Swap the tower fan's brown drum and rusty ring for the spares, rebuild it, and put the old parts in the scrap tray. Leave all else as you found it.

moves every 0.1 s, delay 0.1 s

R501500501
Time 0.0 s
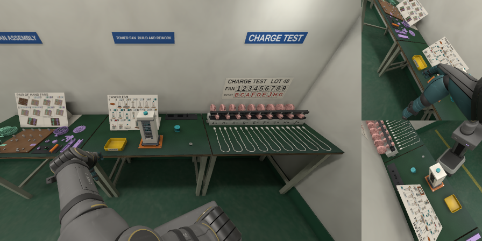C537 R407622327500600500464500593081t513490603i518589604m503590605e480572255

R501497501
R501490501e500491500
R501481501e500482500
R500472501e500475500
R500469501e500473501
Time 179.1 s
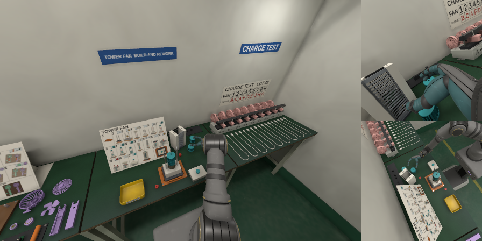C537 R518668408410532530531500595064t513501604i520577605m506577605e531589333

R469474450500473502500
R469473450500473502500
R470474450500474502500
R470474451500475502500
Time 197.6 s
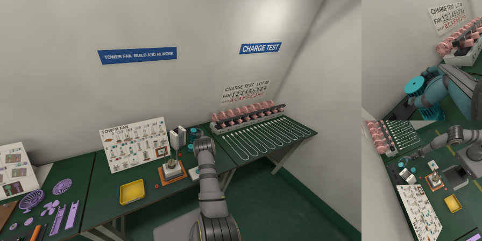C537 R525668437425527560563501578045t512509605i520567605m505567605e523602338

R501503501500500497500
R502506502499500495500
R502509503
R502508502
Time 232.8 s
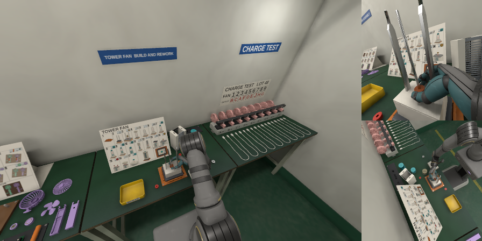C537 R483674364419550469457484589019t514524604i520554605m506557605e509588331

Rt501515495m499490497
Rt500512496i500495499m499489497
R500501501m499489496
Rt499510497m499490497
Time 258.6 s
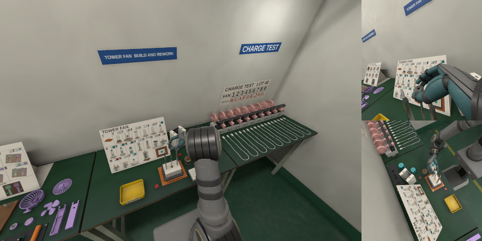C537 R484632368417546469458483589019t512523605i520553605m505555606e513562309

hold
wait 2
R501508497
R502517494
R502524492
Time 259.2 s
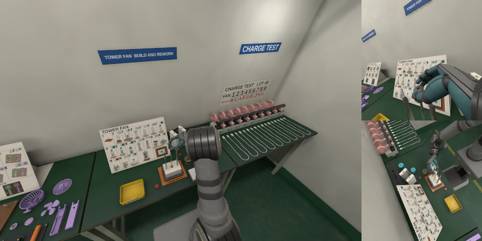C537 R484633367417546469458483589019t512523605i520553605m505555606e513563311

R502526492
R502528493
R502531495
R501533497
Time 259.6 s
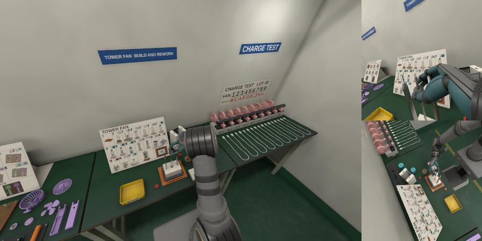C537 R484643365417546469458483589019t512523605i520553605m505555606e512568316

R501534499e494524522
R500535500
R500535500
R500535500
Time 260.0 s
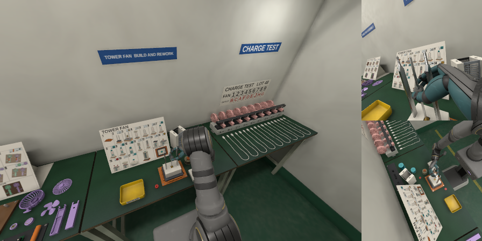C537 R484655364417546469457483589019t512523605i520553605m505555606e510576323

R501534500
R501531500
R500527500
R500522500
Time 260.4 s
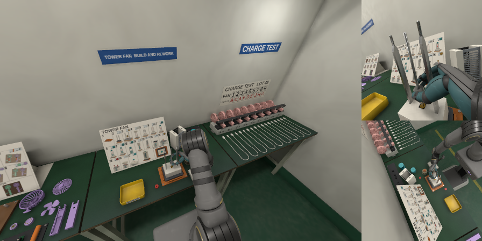C537 R485666364417546469457483589019t512523605i520553605m505555606e510584329

R500517500
R501512500
hold
R500503500
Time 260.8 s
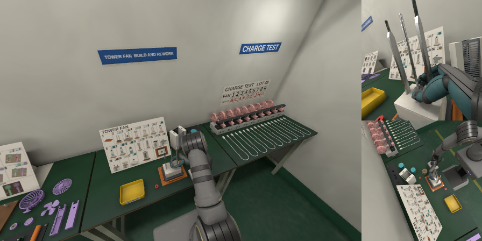C537 R484672364417546469457483589019t512523605i520553605m505555606e511588331

hold
hold
hold
hold
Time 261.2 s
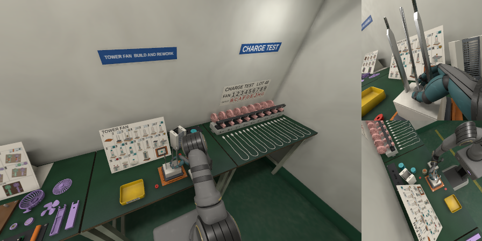C537 R484673364417546469458483589019t512523605i520553605m505555606e511589332

R500500501
R500501500
R499502500
R499502500
hold
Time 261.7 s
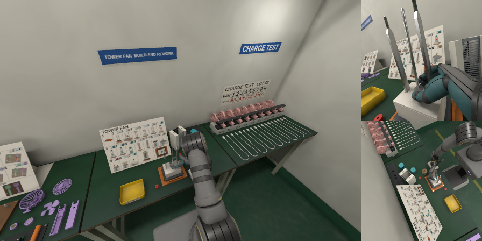C537 R484673364417546469458483589019t512523605i520553605m505555606e511589332

hold
hold
hold
hold
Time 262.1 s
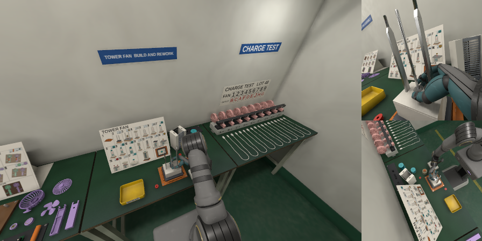C537 R484673364417546469458483589019t512523605i520553605m505555606e511589332

hold
Rt500501500m500499500
Rt499500500m500499500
Rt500499500i500501500m500501500
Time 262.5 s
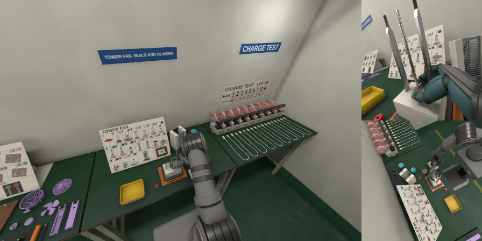C537 R484673364417546469458483589019t512523605i520553605m505556606e511589332

Rt500498500i500502500m500502500
Rt500497500i500503500m500503500
Rt500497500i500504500m500503500
Rt500493499i500508500m500507499
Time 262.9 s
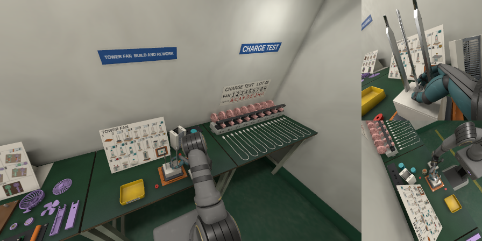C537 R484673364417546469458483589022t512521605i520555605m505557606e511589332

Rt500493499
Rt500493500
Ri500502500m500501500
hold
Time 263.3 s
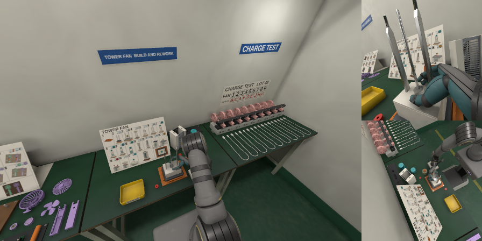C537 R484673364417546469458483589036t513515604i520562605m505564605e511589332

hold
R511495504t499493499i500507500m500506500
R522489508t499486499i500512500m500511500e507499501
R532486515499503501500t500487499i500513500m500513500e512498502
R536487520498506501500t500493500e514500503
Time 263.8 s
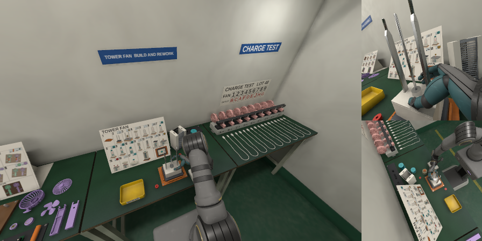C537 R489671366417546469458483589055t513504604i520571605m505571605e513589332

R536493526497512502500t500499501m500504500
R534499530496516503500
R532505533495520504500
R532508534495521504500t500501500
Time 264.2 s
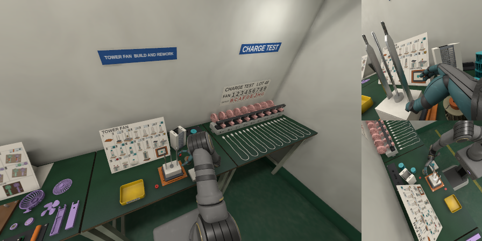C537 R500669375412543480471486595064t512500605i520577605m505577605e519591334

R531509534495521504500
R531507534495521504500
R531504533495521505500
R531502533496521505500e510507502
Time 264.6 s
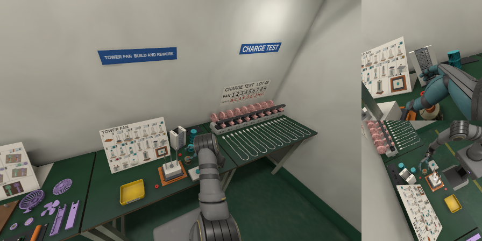C537 R511672388407538500496491600063t513501605i520577605m505577605e525594335

R531507534497521505500
R531516535497521505500
R529526533497521505500
R527532530497520505500
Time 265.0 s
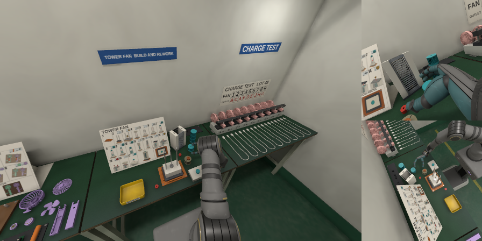C537 R522675400408532521521496598063t513501605i520577605m505577605e529600337

R522530524498517504500
R516525518499513503500
R509516510499508502500
R504509505
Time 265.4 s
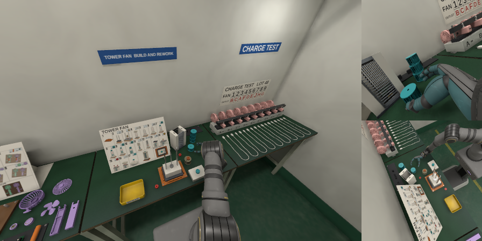C537 R529685409411528537538499592063t513501605i520577605m505577605e533608338

R501503502500502500500
hold
hold
hold
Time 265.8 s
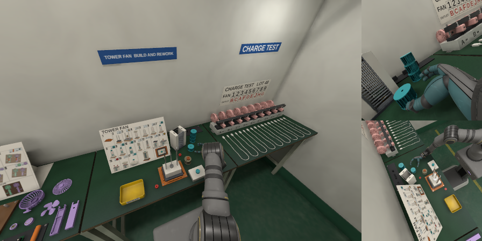C537 R530686410412528539541500591063t513501605i520577605m505577605e533609338

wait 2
R490502503
R481504505
R476506507
R478506507
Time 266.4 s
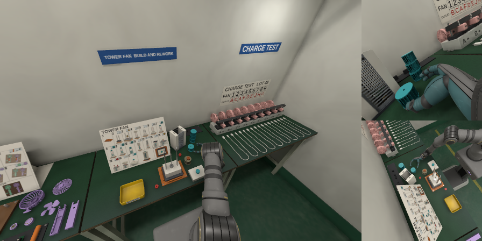C537 R527687411412528539541500591063t513501605i520577605m505577605e532609338

R480505507
R484504506
R489503504
hold
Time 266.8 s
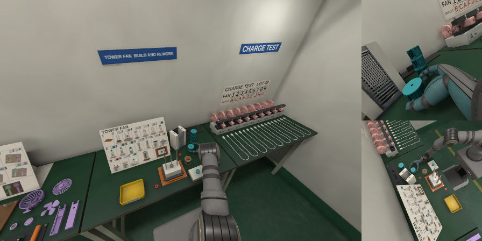C537 R520689413412528539541500591063t513501605i520577605m505577605e529611339

hold
hold
Rt500502500i500496501m500497500
Rt500504500i500493500m500495500
Rt500504500m500495500
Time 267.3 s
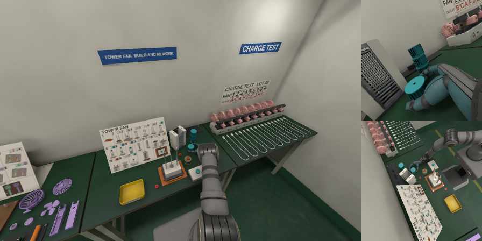C537 R519689413412528539541500591061t513502605i520575605m505576605e529611339

Rt500504500i500495500m500495500
Rt500504500i500494500m500495500
Rt500504500i500494500m500495500
Rt500504500i500495500m500495500
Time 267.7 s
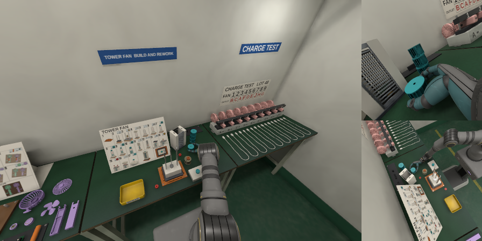C537 R519689413412528539541500591049t513507605i520567605m505570605e529611339

Rt500499500i499500500m500495500
Rt500500499i499500500m500499500
Rt500505500i499498500m500499500
Rt500511500i500495500m500498499
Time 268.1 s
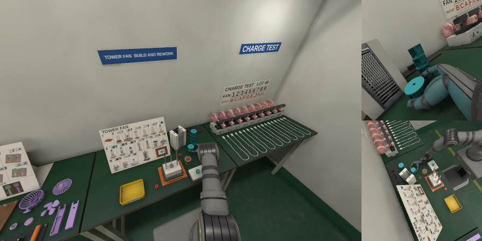C537 R519689413412528539541500591047t513506604i520566605m505567606e529611339

Rt501513500i500494500m500496499
R500498500i500494499m500495498
R500492500t501512499i499493499m500493499
R499485499
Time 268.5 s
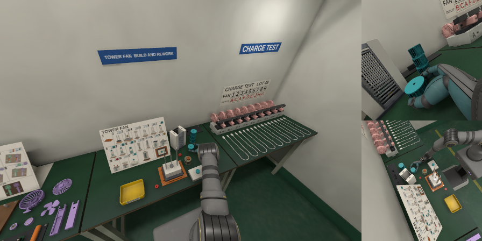C537 R519689413412528539541500591045t513508605i520565605m505566605e529611339

R496476494500497500500m500494499
R491468488500494500500e491470495
R486458480500490500500e489462492
R481450475500487501500
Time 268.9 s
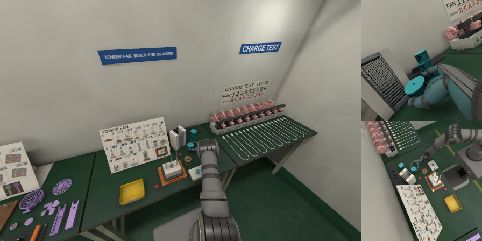C537 R517680411411528536537500593045t513508605i520565605m505566605e527604338

R479445471500485501500
R478443470500485501500
R479442470500485500500
R479442471500485500500
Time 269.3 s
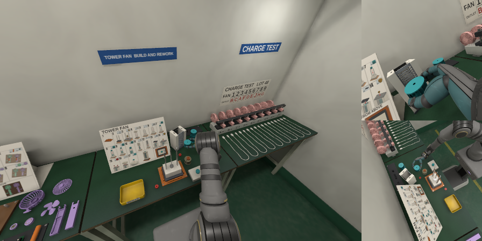C537 R509659399406528519520500598045t513508605i520565605m505566605e523584330

R479442471500485500500
R478442471500485500500
R477443470500484500500
R476444468500483500500
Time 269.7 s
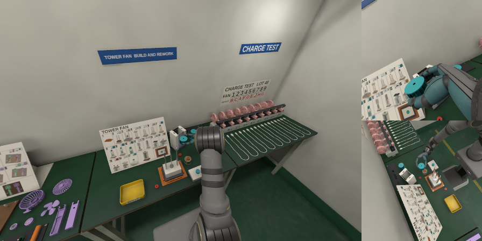C537 R501639389404528503503500600045t513508605i520565605m505566605e521569318

R474448466500482501500
R473454463499481501500
R470468460499479500500
R469483459500478500500
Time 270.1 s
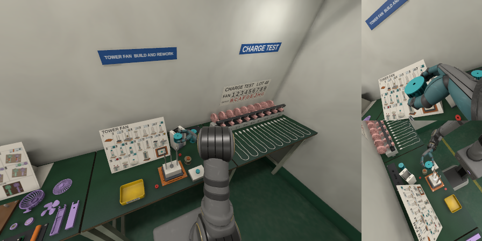C537 R493624377405527485485500599045t513508605i520565605m505566605e521561308

R474497466500482500500
R482504477500488500500
R491506488500494500500
R496504494500497500500
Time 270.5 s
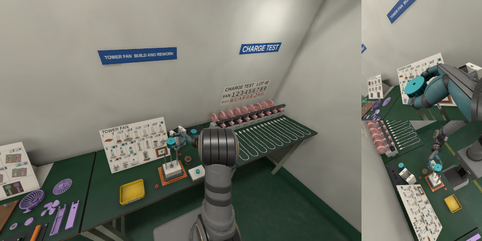C537 R485623365410528467466500594045t513508605i520565605m505566605e520558303

hold
R499500500500499500500
hold
hold
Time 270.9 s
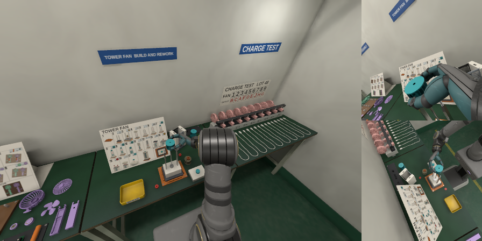C537 R484624364410528466465500594045t513508605i520565605m505566605e520558304

hold
R500504501
R499509501
R499511501e494505509
R499510501
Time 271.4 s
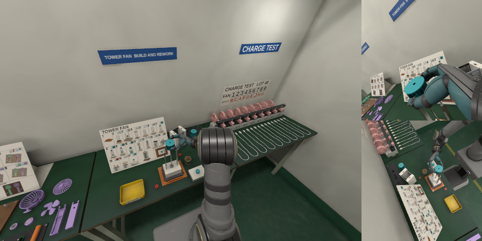C537 R484625365410528466464500593045t513508605i520565605m505566605e519559305

R500508501
R500507501t499512499i500494499m500495499
R500506501
R500506500
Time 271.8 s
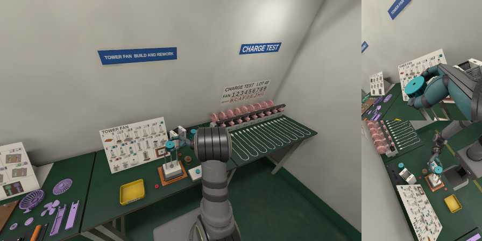C537 R484628365410528466464500593045t512508605i520565605m505566605e518561308

R500505500
hold
hold
Rt502512499
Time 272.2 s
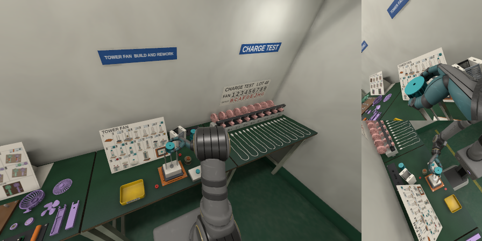C537 R484630365410528466464500593045t512508605i520565605m505566605e518561308

hold
hold
hold
R501509500499500500500
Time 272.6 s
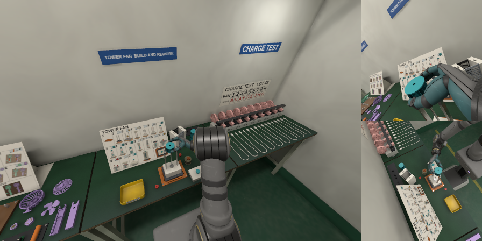C537 R484630365410528466464500593045t513508605i520565605m505566605e518561309

R502519500498500499500
R502530500497500499500
R502536501
R501542501
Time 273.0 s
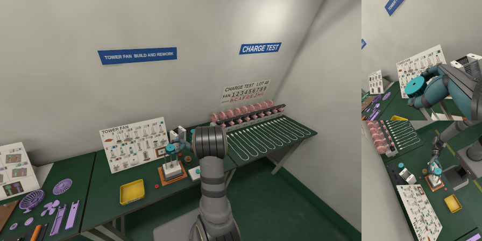C537 R484637365410528465464502593045t513508605i520565605m505566605e517565314

R501548500
R500552500
R500552500
R500547500
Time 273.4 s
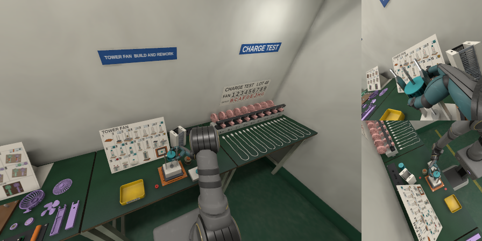C537 R484651365410527465464503593045t513508605i520565605m506566605e517573323

R500540500e498532520
R501531500
R500522500
R500512500
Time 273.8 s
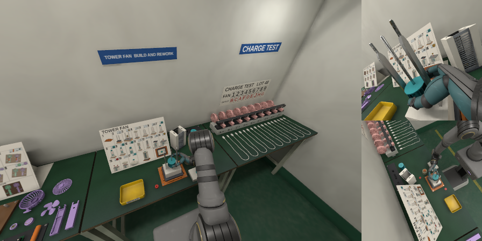C537 R484667365410527465464503593045t513508605i520565605m506566605e516586331

hold
hold
hold
Rt501509499i499495499m500496499
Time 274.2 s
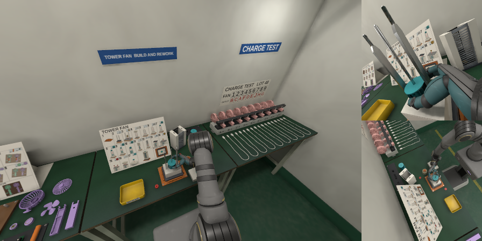C537 R484669365410528465464503593045t513508605i520565605m506566605e516587332

Rt500503500i500498500m500499500
Rt500499500i500501500m500501500
Rt500499500m500501500
Rt500498500i500502500m500502500
Rt500498500i500503500m500502500
Rt500495500i500507500m500507500
Rt500493500i500511500m500510500
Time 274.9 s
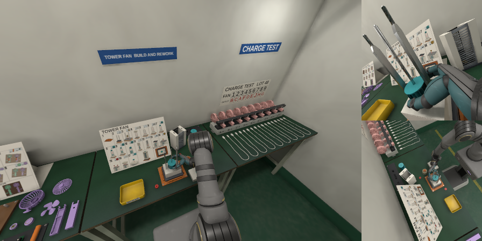C537 R484669365410528465464503593051t513505605i520568605m506569605e516587332

R500500500t500495500
Rt500498500
hold
hold
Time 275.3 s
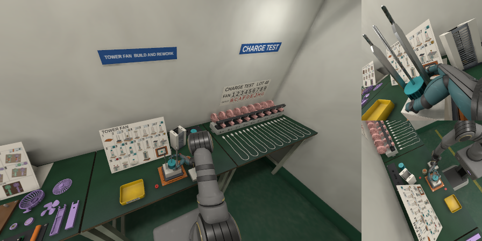C537 R484669365410528465464503593066t513500605i520578605m506578605e516587332

R512496505t500502500i500498500m500499500
R525492510t500506501i500496501m500497500
R536489519500503500500t500502500i500499500m500499500
R541489526500507500500t500499500i500501500
R540491536500514500500m500501500
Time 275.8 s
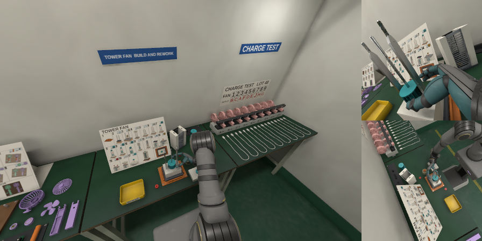C537 R493667369410528467466503594061t513503605i520576606m506577605e521587332

R537493544501521500500e514502502
R535494549501525500500e511502501
R534494551501527500500e509502501
R534493552501527500500
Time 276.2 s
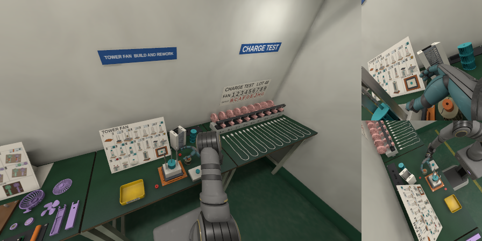C537 R504665382405528485485502599064t512501605i520577605m506577605e525588333

R533490552501527500500
R532487552501527500500
R532485551500527500500
R531491551500525500500
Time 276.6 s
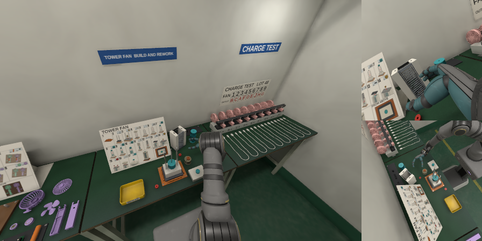C537 R516662401405528515516501599064t512501605i520577605m506577605e528588333

R531501550501524500500
R530513548501525500500
R527521545501525500500
R521522536500522500500
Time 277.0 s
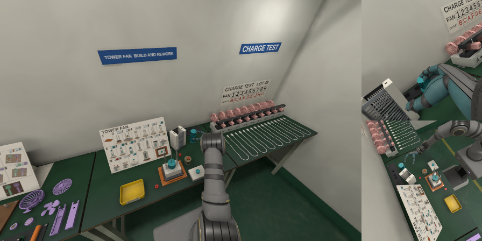C537 R527661420413527542544500590064t512501605i520577605m506577605e529591334

R515519527500516499500
R509513516500510499500
R504507508
R501503503500503500500
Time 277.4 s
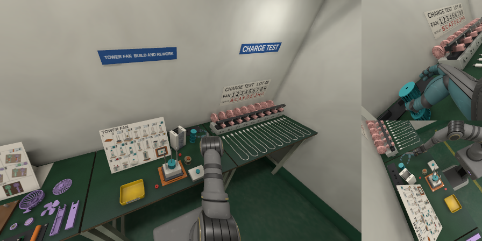C537 R534668431424528559562500579064t512501605i520577605m506577605e529599337

R500501501
hold
hold
hold
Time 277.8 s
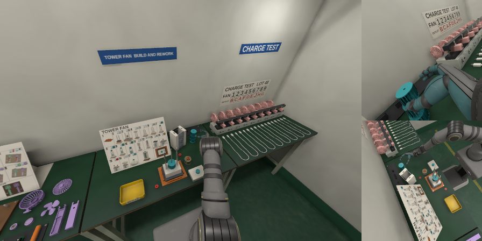C537 R534668431425527561563500578064t512501605i520577605m506577605e529599337

R493502506
R486505511
R482506514
R483505513
R486505512
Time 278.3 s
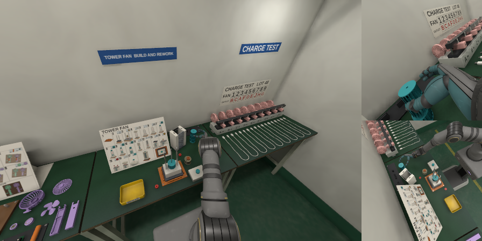C537 R530669434425528560563500578064t512501605i520577605m506577605e528601337

R488504510
R491503506
hold
hold
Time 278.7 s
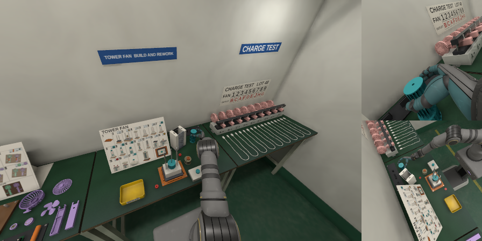C537 R526671438425528560563500578064t512501605i520577605m506577605e526604338

hold
Rt500501500i500498500m500497500
Rt500503500i500495500m500495500
hold
Rt500503500i500495500m500495500
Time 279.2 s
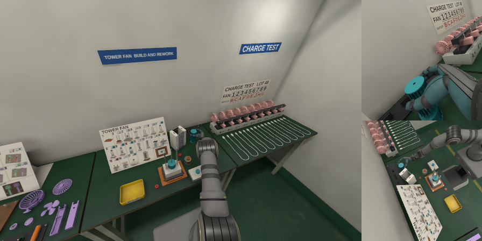C537 R525671438425528561563500578061t513502605i520575605m506575605e526604338

Rt500503500i500495500m500495500
Rt500503500i500495500m500495500
Rt500503500i500495500m500495500
Rt500503500i500495500m500495500
